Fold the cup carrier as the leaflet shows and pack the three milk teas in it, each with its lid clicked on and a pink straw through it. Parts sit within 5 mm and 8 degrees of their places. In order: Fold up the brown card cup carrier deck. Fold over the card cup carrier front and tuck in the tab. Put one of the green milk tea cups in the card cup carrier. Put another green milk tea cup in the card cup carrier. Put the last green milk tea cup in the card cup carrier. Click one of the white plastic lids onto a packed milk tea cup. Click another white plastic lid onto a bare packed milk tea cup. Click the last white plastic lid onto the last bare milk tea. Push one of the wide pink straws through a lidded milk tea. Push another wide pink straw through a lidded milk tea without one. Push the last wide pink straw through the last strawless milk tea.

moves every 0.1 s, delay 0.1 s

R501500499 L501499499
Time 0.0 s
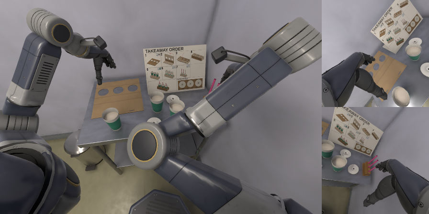C550 R554576330500600500521500598096t515488623i521606624m504606625r487607622l472604602e494567277 L440580363500600500479500402096t515512623i521394624m504394625r487393622l472396602e392579296

B501501503
B505505511
B509511522
B514517534
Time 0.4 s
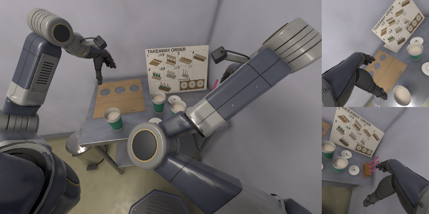C550 R554576331500600500521500598096t515488623i521606624m504606625r487607622l472604602e494567278 L440579363500600500479500402096t515512623i521394624m504394625r487393622l472396602e392579297

B518522544
R497499500 B521526553
B524530561
B526533568
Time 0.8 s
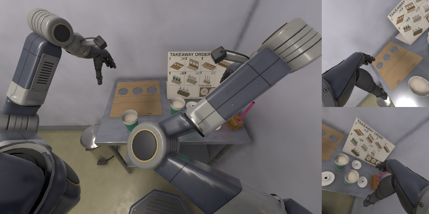C550 R554576330500600500521500598096t515488623i521606624m504606625r487607622l472604602e496567276 L440580363500600500479500402096t515512623i521394624m504394625r487393622l472396602e395579297

B528536572
B529538575
B530539578
B530538578
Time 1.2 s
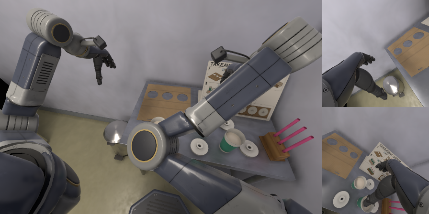C550 R554576330500600500521500598096t515488623i521606624m504606625r487607622l472604602e497567275 L440580363500600500479500402096t515512623i521394624m504394625r487393622l472396602e395579297

B529537576
B528536572
B526534567
B524530561
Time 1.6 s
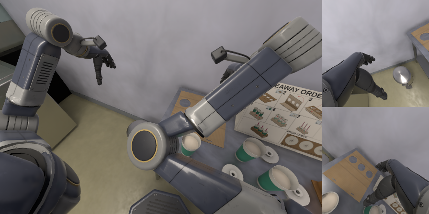C550 R554576330500600500521500598096t515488623i521606624m504606625r487607622l472604602e497567275 L440580362500600500479500402096t515512623i521394624m504394625r487393622l472396602e395579296

B521526553
B517521544
B513516533
B509511522
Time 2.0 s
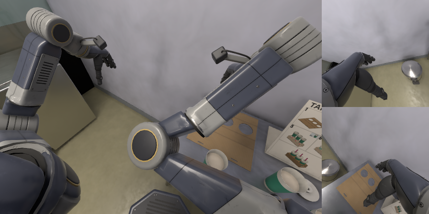C550 R554576330500600499521501598096t515488623i521606624m504606625r487607622l472604602e496566276 L441580362501600499479500402096t515512623i521394624m504394625r487393622l472396602e394579296

B505505511
hold
hold
hold
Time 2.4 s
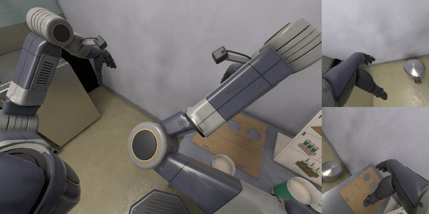C550 R554576330500600500521500598096t515488623i521606624m504606625r487607622l472604602e495566277 L441580362500600500479500402096t515512623i521394624m504394625r487393622l472396602e392579296

L499500499
hold
hold
hold
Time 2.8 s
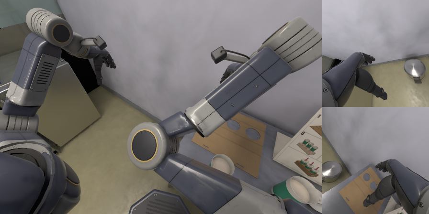C550 R554576330500600500521500598096t515488623i521606624m504606625r487607622l472604602e494567277 L440580363500600500479500402096t515512623i521394624m504394625r487393622l472396602e392579296

hold
Lt501500500i500499500
Lt520488503i501493497m500496500r500499500
Lt550458495i502483492m500486497r499491497l499498499
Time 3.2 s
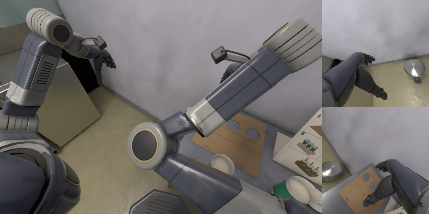C550 R554576330500600500521500598096t515488623i521606624m504606625r487607622l472604602e494567277 L440580363500600500479500402096t516512623i521394624m504394625r487393622l472396602e392579296

Lt559428477i504468479m500466488r498484494l495492495
Lt536410458i505470478m500466485r496470483l491486489
Lt496420455m500470482l490485486
Lt479450470r497484488l493490490
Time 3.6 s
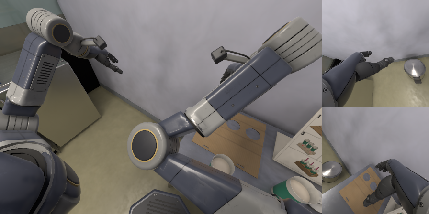C550 R554576330500600500521500598096t515488623i521606624m504606625r487607622l472604602e494567277 L440580363500600500479500402055t581432595i525366607m504359613r485370611l466386595e392579296

Lt480478487i501494494m501491491r499493493l496495494
Lt490493496r499495494l498497496
Lt495497499i500496495r499495494
Ri499500500m500491500r500498500 Lt498498499i500497496m500499499
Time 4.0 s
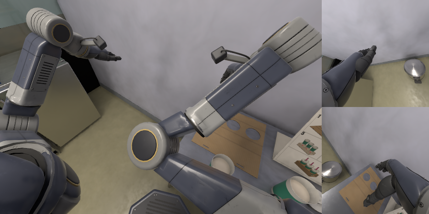C550 R554576330500600500521500598096t515488623i521606624m504606625r487607622l472604602e494567277 L440580363500600500479500402029t557397575i527359600m505347602r483358600l461380589e392579296

Ri497500500m500470494r500475500l501490505 Lt499499500i500497496r500498498l500497497
Ri495500500m501447474r501445484l504460505 Li500497496
Ri495500500m502448453r502440459l507437484 Lt501501500
Rm502468456r502460446l506447458 Ll499498497
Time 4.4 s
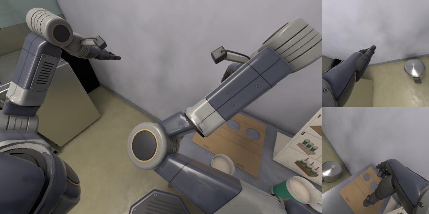C550 R554576330500600500521500598081t515488623i517605624m505564611r488566616l474579610e494567277 L440580363500600500479500402028t556396575i526359600m505346602r482355597l461378587e392579296

Rr501486460l503474456 Lt500500499l499498497
Rr501498482l501496471
Lt499499500
Rm500500499r501500498
